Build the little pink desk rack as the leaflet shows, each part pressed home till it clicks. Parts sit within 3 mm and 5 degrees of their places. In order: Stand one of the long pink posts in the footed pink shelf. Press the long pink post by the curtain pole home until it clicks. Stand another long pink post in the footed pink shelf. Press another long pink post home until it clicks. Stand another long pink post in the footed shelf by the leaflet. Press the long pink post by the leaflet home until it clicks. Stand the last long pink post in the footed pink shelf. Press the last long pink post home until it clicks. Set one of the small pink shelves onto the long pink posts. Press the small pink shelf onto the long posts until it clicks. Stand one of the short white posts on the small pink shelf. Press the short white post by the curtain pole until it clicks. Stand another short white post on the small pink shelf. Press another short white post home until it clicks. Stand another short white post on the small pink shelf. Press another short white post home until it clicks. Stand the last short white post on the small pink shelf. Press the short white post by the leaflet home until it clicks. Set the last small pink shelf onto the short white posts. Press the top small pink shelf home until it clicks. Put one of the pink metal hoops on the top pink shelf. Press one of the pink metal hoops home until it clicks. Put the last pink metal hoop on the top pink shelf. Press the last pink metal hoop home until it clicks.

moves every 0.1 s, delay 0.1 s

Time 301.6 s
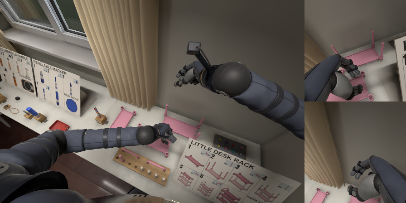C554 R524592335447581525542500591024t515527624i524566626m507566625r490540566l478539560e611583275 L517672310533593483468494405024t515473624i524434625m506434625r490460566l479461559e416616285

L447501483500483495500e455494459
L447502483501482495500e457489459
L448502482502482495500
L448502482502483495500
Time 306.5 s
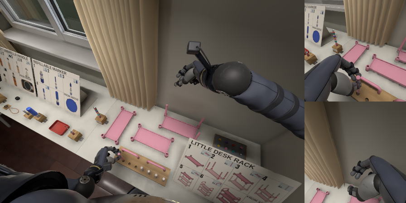C554 R524592335447581525542500591024t515527624i524566626m507566625r490540566l478539560e610583275 L458674292551583525543500410005t515464625i524443626m507444625r491459557l479459552e376598241

L523480524500505503500
L533493533500506503500t503490497r500499499
L538499538500506503500e526531524
L538500539500505503500t503488496i498508497m499504498r500499499e529529528
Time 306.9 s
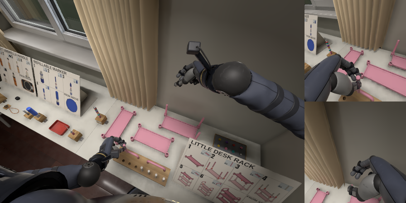C554 R524592335447581525542500591024t515527624i524566626m507566625r490540566l478539560e610583275 L467666301549585521537501407005t515464625i524443626m507444625r490458556l478458551e379602247

L537500538500505502500t503487496i498509497m499505498e531526529
L537499538500506502500e532523529
L537499538500506503500e534519531
L537499538500505503500e535515532
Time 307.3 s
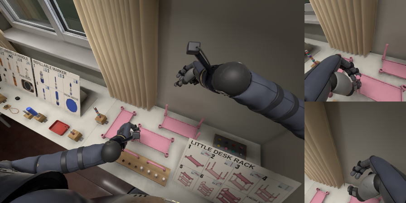C554 R524592335447581525542500591024t515527624i524566626m507566625r490540566l478539560e610583275 L483666317547587516529502404004t515463624i524443626m506445625r490457556l478458551e392613260

L537499538500505503500e536512533
L537499538500505503500e536508532
L537499538500505503500e537505532
L535501536500505502500e536502529
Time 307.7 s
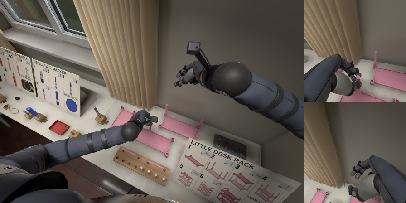C554 R524592335447581525542500591024t515527624i524566626m507566625r490540566l478539560e610583275 L501666336544589512520504402004t515463624i524443626m506445625r490457556l478458551e412619277

L526510527500505502500e528501520
L515518516501504502500e520501510
L506520507
L501517501
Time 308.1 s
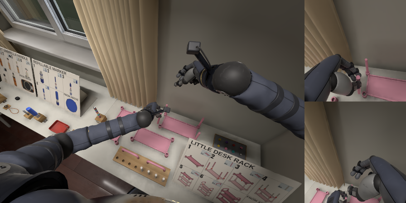C554 R524592335447581525542500591024t515527624i524566626m507566625r490540566l478539560e610583274 L511671346541591510513504401004t515463624i524443626m506445625r490457556l478458551e421620283

L499510499500500500500
L499504499
hold
hold
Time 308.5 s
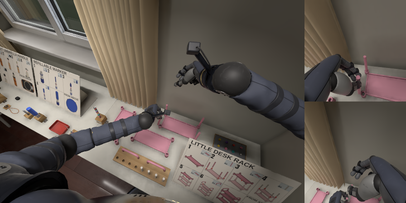C554 R524592335447581525542500591024t515527624i524566626m507566625r490540566l478539560e610583275 L511675346541590510513504401004t515463624i524443626m506445625r490457556l478458551e422621282

L499499500500500498500i498510496m500504498
L499499499500500496500
L499500498500500494500
L499502498501500492500t503491497i498507497m500502499r500499500
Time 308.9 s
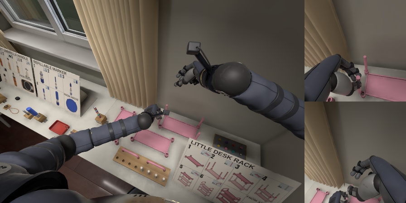C554 R524592335447581525542500591024t515527624i524566626m507566625r490540566l478539560e610583275 L511675346544589510513504401004t515464625i524444626m506445625r490457556l478458551e421621281

L499502498501500493500
L499502498500500495500
hold
hold
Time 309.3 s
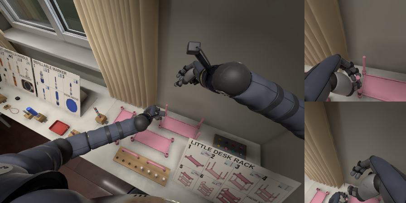C554 R524592335447581525542500591024t515527624i524566626m507566625r490540566l478539560e610583275 L511675345552585510514503401005t515464624i524443626m506445625r490457556l478458551e419622278

hold
L500500501499500502500
L500502501498500504500
L501505500498500503500
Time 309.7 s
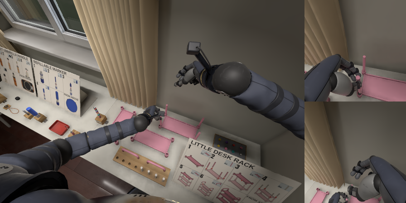C554 R524592335447581525542500591024t515527624i524566626m507566625r490540566l478539560e610583275 L511676345552585510514503401005t515464624i524443626m506445625r490457556l478458551e419621279

L501507500
L501509500
L500510500
L500507500
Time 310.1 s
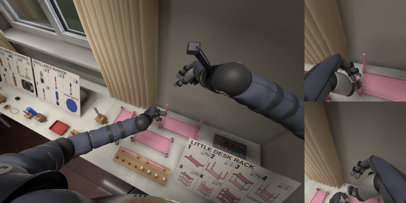C554 R524592335447581525542500591024t515527624i524566626m507566625r490540566l478539560e610583275 L511679345549587508514501401005t515464624i524443626m506445625r490457556l478458551e421622279

hold
hold
hold
Lt501495499i499504499m500501500
Lt499500500i500501500m500501500
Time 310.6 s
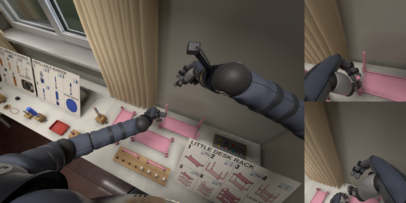C554 R524592335447581525542500591024t515527624i524566626m507566625r490540566l478539560e610583275 L511680345550586508514501401005t515464624i524443626m506445625r490457556l478458551e421622279

Lt500502500i500499500m500498500
Lt500503500i500497500m500497500
Lt501503500i500496500m500495500
Lt501507500i500492500m500491500r500501502l500501501
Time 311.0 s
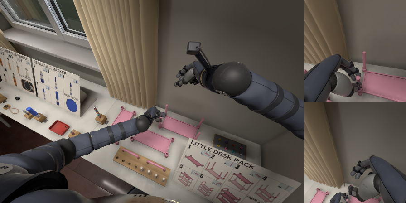C554 R524592335447581525542500591024t515527624i524566626m507566625r490540566l478539560e610583275 L511680345550586508514501401011t515467625i524440626m506442625r490457556l478458551e421622279

Lm500492500r500500504l500500503
Lr500501504l500502505
Lt500501500r500503504l500501503
Lr500503504l501502504
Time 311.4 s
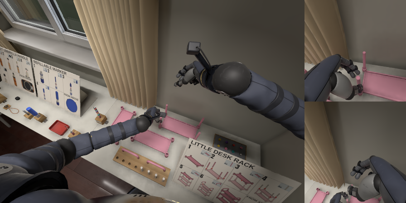C554 R524592335447581525542500591024t515527624i524566626m507566625r490540566l478539560e610583275 L511680345550586508514501401024t515473625i524434626m506434625r490458561l478460556e421622279

Lr500501504
Lr500499503l501501503
Lr500500502
Lr500500502
L500497500499500501500l500500501
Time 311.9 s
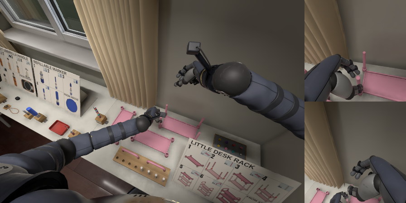C554 R524592335447581525542500591024t515527624i524566626m507566625r490540566l478539560e610583275 L511680345550586508514501401024t515473625i524434626m506434625r490459565l479461559e421622279

L500493500498500504500e500495510
L501488501496500507500
L502484502494501509500
L502483504492501511500
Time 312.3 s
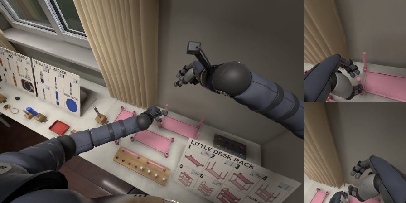C554 R524592335447581525542500591024t515527624i524566626m507566625r490540566l478539560e610583275 L511677346543590504514498401024t515473625i524434626m506434625r490460566l479461560e422619284

L502487508491501513500
L502493511492501512500
L502498512493501510500
L501502509495501507500
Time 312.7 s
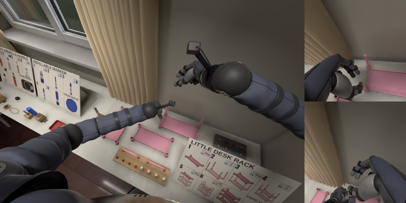C554 R524592335447581525542500591024t515527624i524566626m507566625r490540566l478539560e610583275 L511673348529596494514490401024t515473625i524434626m506434625r490460566l479461560e428616291

L500506505
L500510502499500501500
L500510500
L500509500
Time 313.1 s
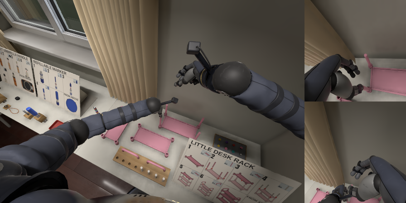C554 R524592335447581525542500591024t515527624i524566626m507566625r490540566l478539560e610583275 L511676351523597489514486402024t515473625i524434626m506434625r490460566l479461560e433615294

L499511500
L499512499e501500500
L498512499t497498499
Lt498497499
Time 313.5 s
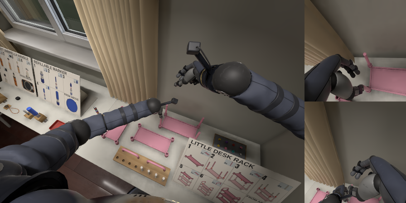C554 R524592335447581525542500591024t515527624i524566626m507566625r490540566l478539560e610583275 L512677351523597489513485402026t516475625i524434626m506434625r490460566l479461560e433615295

hold
hold
L499499500t497506500i500491499m500490500
L498491498501500501500t497517500i500482500m500482501
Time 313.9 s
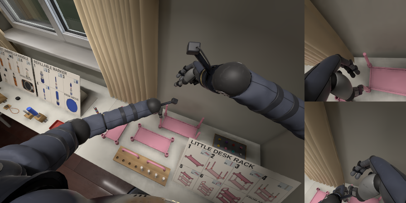C554 R524592335447581525542500591024t515527624i524566626m507566625r490540566l478539560e610583275 L511677351523597488514485402028t515475624i524432626m506432625r490460566l479461560e432615295

L495486490502503500500t498529499i500475500m500475500
L490486477502507498500t501529500i500474500m500474500
L485491464503512497500t502523498i500478498m500477499
L481498457504515496500t502511498e457498481
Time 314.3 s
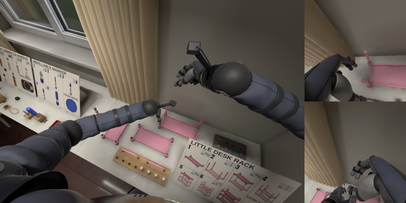C554 R524592335447581525542500591024t515527624i524566626m507566625r490540566l478539560e610583274 L508672344524597489506487401087t514506625i524403626m506404626r490460566l479461560e426614292

L481508458504516496500t501504499i500494499e458496480
L484516464503516495500m500498500
L489528473503517495500
L492536482503517495500
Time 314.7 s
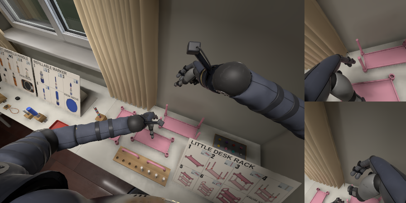C554 R524592335447581525542500591024t515527624i524566626m507566625r490540566l478539560e611583275 L501678326527596489479495402096t515513623i524394624m506394625r490460566l479461560e407614282

L495539491502515495500
L498538497502512496500
L499530501501508497500
L500520501501506498500
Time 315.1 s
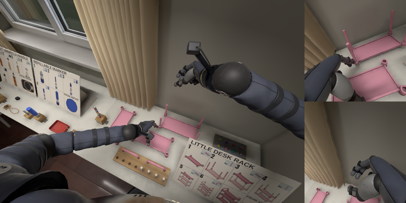C554 R524592335447581525542500591024t515527624i524566626m507566625r490540566l478539560e610583275 L500694324530594486461499408096t515512623i524394624m506394625r490460566l479461560e407615280

L500509501
hold
hold
L500500500
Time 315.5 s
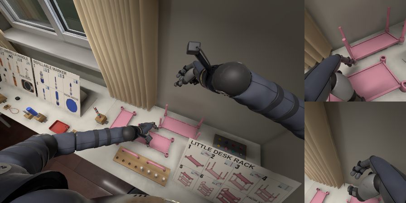C554 R524592335447581525542500591024t515527624i524566626m507566625r490540566l478539560e610583275 L500696324531594486458500409096t515512623i524394624m506394625r490460566l479461560e408615280

L500502500
L499508500
L499514500
L499518500e508505500
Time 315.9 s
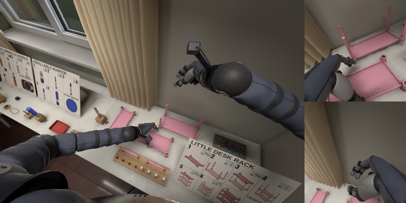C554 R524592335447581525542500591024t515527624i524566626m507566625r490540566l478539560e610583275 L499699324531594486458500409096t515512623i524394624m506394625r490460566l479461560e409617280

L499519499
L499518500
L500515500
L500508500
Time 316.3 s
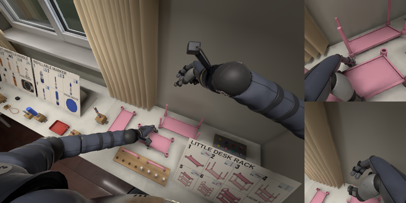C554 R524592335447581525542500591024t515527624i524566626m507566625r490540566l478539560e610583275 L499707324531594486458500409096t515512623i524394624m506394625r490460566l479461560e413619279

hold
L500500500
Lt500496501i500504501m500505500
Lt500495501
Lt500496501i500507501m500505500
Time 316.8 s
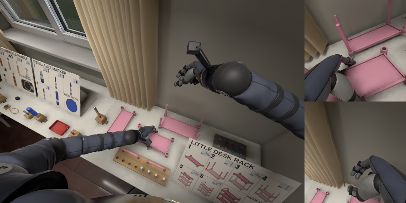C554 R524592335447581525542500591024t515527624i524566626m507566625r490540566l478539560e610583275 L499708324531594486458500409096t515510624i524397625m506396625r490460566l479461560e414619279

Lt500493500i500506500m500505500
Li500502500m500505500
Lt500499500i500499500m500505500
Lt500493502i500504501m500503501r500500499l500500499
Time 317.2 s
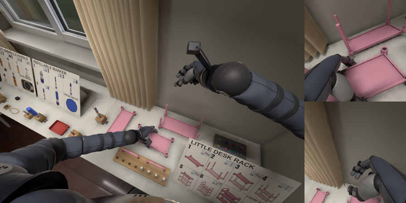C554 R524592335447581525542500591024t515527624i524566626m507566625r490540566l478539560e610583275 L499708324531594486458500409091t515506624i524399625m506400625r490460566l479461560e414619279

Lt500487503i499509502m500506501r500500497l501500498
Lt500480503i499510502m500508501l501500497
Lm500509500r500500497
Li500509501r500500497l501500497
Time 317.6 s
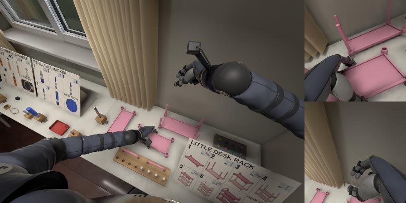C554 R524592335447581525542500591024t515527624i524566626m507566625r490540566l478539560e610583275 L499708324531594486458500409090t515506624i524401626m506401625r490460563l479461557e414619279

Lr500500497
Lr500500497l501499498
L500498500r500500497l500500498
L500491500
L500481500t501482502r500499497l500500498
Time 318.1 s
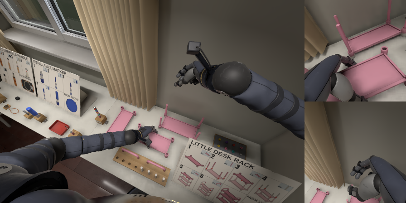C554 R524592335447581525542500591024t515527624i524566626m507566625r490540566l478539560e610583275 L499707324531594486458500409089t515506624i524401625m506401625r491460559l479461554e413619279

L500471500
L500463500
L500455500r499499499l500499499e481481511
L501449500e481478513
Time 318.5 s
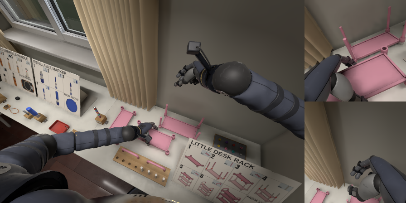C554 R524592335447581525542500591024t515527624i524566626m507566625r490540566l478539560e610583275 L499691324531594486459500409089t515505624i524401625m506401625r490459557l479460552e406613282

L504448501e485479513
L509450504r500498499l500499499e493483515
L520456510e506489519
L531464515e520495523
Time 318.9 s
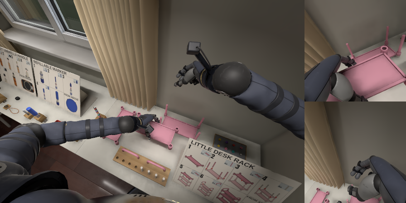C554 R524592335447581525542500591024t515527624i524566626m507566625r490540566l478539560e611583275 L502672325531594486459500409089t515505624i524401625m506401625r490457556l478459551e402607286

L541477519e533501524
L545489522e542504523
L547496522e546505520
L546498522e547503517
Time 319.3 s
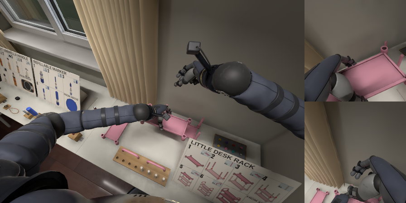C554 R524592335447581525542500591024t515527624i524566626m507566625r490540566l478539560e610583275 L519664334531594485458500409089t515505624i524401625m506401625r490457556l478459551e414606295

L541501519e543502513
L535504516e538501509
L527509513
L522511510
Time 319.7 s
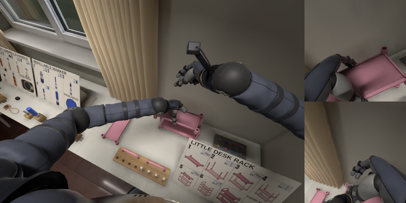C554 R524592335447581525542500591024t515527624i524566626m507566625r490540566l478539560e610583275 L536665342531594485458499409089t515505624i524401625m506401625r490457556l478459551e433607302

L517512508
L512510506
L506506503
hold
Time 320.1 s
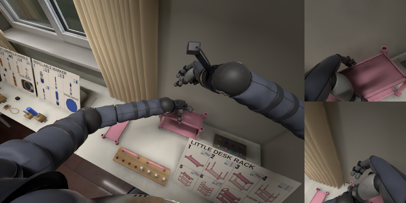C554 R524592335447581525542500591024t515527624i524566626m507566625r490540566l478539560e610583275 L543670345531594485458500409089t515505624i524401625m506401625r490457556l478459551e444608302

hold
hold
hold
L500503501500499501500
L501507501501499502500
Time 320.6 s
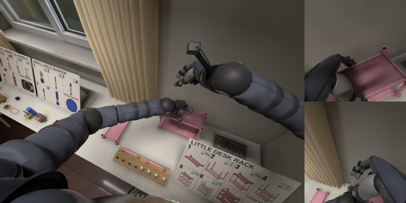C554 R524592335447581525542500591024t515527624i524566626m507566625r490540566l478539560e610583275 L543670345531594486458500409089t515505624i524401625m506401625r490457556l478459551e444609302

L501509500
L500508500
L499509500
L499509499
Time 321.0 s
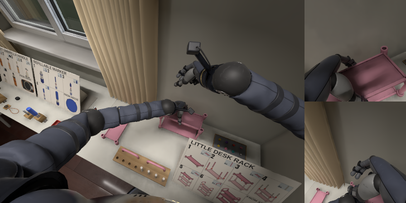C554 R524592335447581525542500591024t515527624i524566626m507566625r490540566l478539560e610583275 L543673345529595487459500409089t515505624i524401625m506401625r490457556l478459551e445609301

L500506499
hold
hold
hold
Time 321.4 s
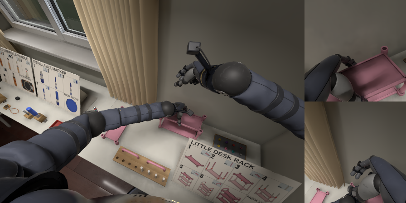C554 R524592335447581525542500591024t515527624i524566626m507566625r490540566l478539560e610583275 L543676345529595487459500409089t515505624i524401625m506401625r490457556l478459551e446610300

Lt501491501i499505501m500505500
Lt500501500i500501500m500501500
Lt500501500i500498500m500498500
Lt500502500i500497500m500497500
Lt500502500i500496500m500496500
Lt500504499i500495499m500495500r500501502l500501501
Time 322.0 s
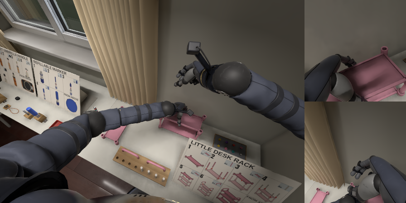C554 R524592335447581525542500591024t515527624i524566626m507566625r490540566l478539560e610583275 L543676345529595487459500409094t515508624i524399625m506399625r490457556l478459551e446610300

Lr500504504l500502505
Lr500501505
Lr500501503
Lr500499504l501500502
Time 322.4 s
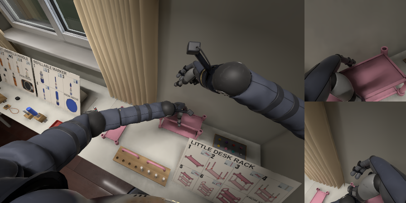C554 R524592335447581525542500591024t515527624i524566626m507566625r490540566l478539560e610583275 L543676345529595487459500409096t515512623i524395625m506394625r490460560l478461555e446610300

L500500500l501500502
Lr500499503
L500500500r500500502l500500502
Ll500500502
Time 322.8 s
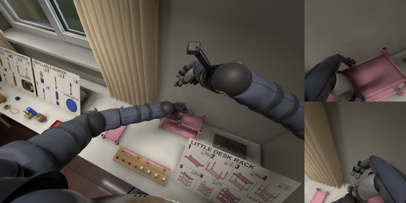C554 R524592335447581525542500591024t515527624i524566626m507566625r490540566l478539560e610583275 L543676345529595487459500409096t515512623i524395625m506394625r490459564l479461558e446610300

Lr500501501
Lr500501501
Lr500501501
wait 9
L500495500
L500486500
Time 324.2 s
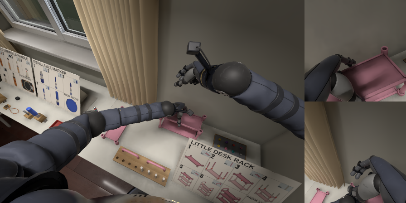C554 R524592335447581525542500591024t515527624i524566626m507566625r490540566l478539560e610583275 L543676345529595487459500409096t515512623i524395625m506394625r490460566l479461559e446610300

L500482501t500487502i500509501m500508500
L500484502t500484502i500512501m500512500
L502489503t500486501i500512500m500512500e499493506
L503494505501500499500t500491499i500509499m500512500
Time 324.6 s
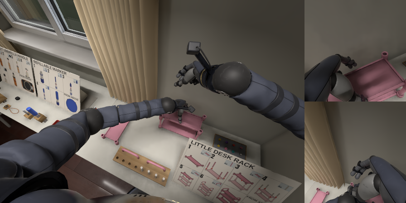C554 R524592335447581525542500591024t515527624i524566626m507566625r490540566l478539560e610583275 L544669346529595487459500409079t515499625i524406626m506403625r490460566l479461559e445609301

L503498506t500492500i500510500m500512500
L502499506501500500500t500498500i500501500m500502500
L503499506502500500500t500492500i500504500m500503500r500500499l500500499
L503500506502500499500t500501500i500501500r500500501l500500501
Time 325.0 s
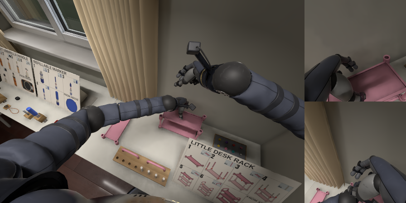C554 R524592335447581525542500591024t515527624i524566626m507566625r490540566l478539560e610583275 L545668349530595489459502409063t515491625i524414626m506413625r490460565l479461559e446607303

L502500506t500495500i500504500m500505500r500500499l501500500
L502500506501500499500t500500499i500503500m500503500r500500501l500500501
L503500507502500499500t500496500i500502500
L503500506t501490499i499505500m500505499r500499498l500500498
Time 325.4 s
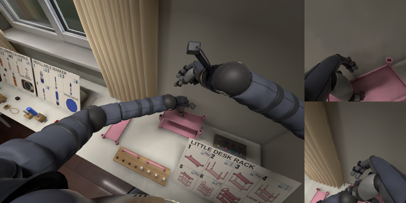C554 R524592335447581525542500591024t515527624i524566626m507566625r490540566l478539560e610583275 L546668351531595490459504409055t515488624i524418625m506417625r490460566l479461559e447607303

L502503505501500500500t500501500i500501500m500501500r499500500l501500500
L501507504501500500500r500500501
L501511501i500498500l500500501
L500513500
